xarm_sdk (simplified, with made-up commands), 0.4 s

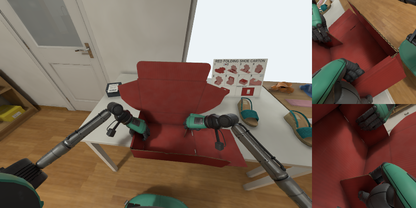R 477 -130 844, 37 -1 -93, 14 99 5, 0, tips 16 45 123, 19 58 126, 4 53 126, -13 48 121, -28 48 108. L 395 146 827, 0 11 -99, -3 99 11, 31, tips 15 -28 123, 21 -74 125, 4 -75 125, -12 -78 122, -28 -72 109. Base. Head 7 39. Camera 114 12 1357, 72 10 -69, 12 -99 -1
right.set_servo_cartesian([476.9, -130.5, 843.6, 176.8, 21.4, 170.6])
right.set_gripper_position(0)
right.move_thumb(15.7, 44.8, 122.5)
right.move_index(19.2, 57.9, 126.0)
right.move_middle(4.0, 52.8, 126.2)
right.move_ring(-13.1, 48.1, 120.9)
right.move_little(-27.6, 47.8, 108.5)
left.set_servo_cartesian([395.1, 146.0, 827.4, 173.6, 0.1, -178.3])
left.set_gripper_position(279)
left.move_thumb(14.6, -27.7, 123.1)
left.move_index(21.3, -73.9, 125.0)
left.move_middle(3.7, -74.6, 124.6)
left.move_ring(-12.2, -77.9, 121.7)
left.move_little(-28.0, -72.4, 109.0)
base.move(0.0, 0.0, 0.0)
head.move(7.1, 39.2)

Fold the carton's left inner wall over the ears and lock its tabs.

right.set_servo_cartesian([478.0, -133.5, 833.8, 177.4, 20.8, 170.6])
right.move_thumb(19.9, 73.2, 106.8)
right.move_index(19.6, 36.8, 117.1)
right.move_middle(5.0, 40.2, 119.9)
right.move_ring(-12.1, 44.4, 119.1)
right.move_little(-27.5, 47.7, 108.4)
left.set_servo_cartesian([396.2, 147.6, 828.5, 164.0, 0.2, -178.4])
left.set_gripper_position(167)
left.move_thumb(14.6, -29.1, 122.8)
left.move_index(21.2, -70.9, 124.5)
left.move_middle(3.6, -73.6, 124.3)
left.move_ring(-12.2, -77.2, 121.7)
left.move_little(-27.9, -72.1, 109.0)
base.move(0.0, 0.1, 0.0)
